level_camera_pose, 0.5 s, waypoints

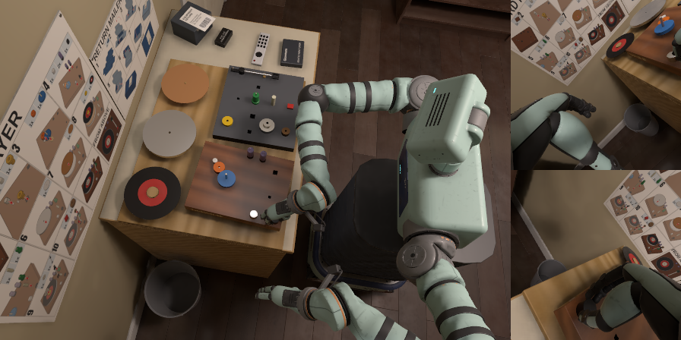R 102 1014 267, 0 100 0, -99 0 -11, 17, tips 13 22 105, 20 50 105, 6 54 105. L 100 903 48, 0 100 0, 99 0 -16, 81, tips 13 10 103, 18 -89 104, 3 -90 105. Base. Camera 1095, 4 92 39, 100 -4 0
R525754317500600500401500489017t500500500i500500500m500500500 L525726262500600500599500484081t500500500i500500500m500500500 B500500500

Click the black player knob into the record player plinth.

R525753317500600500401500489016t500502500i501504500m500502500 B500501500
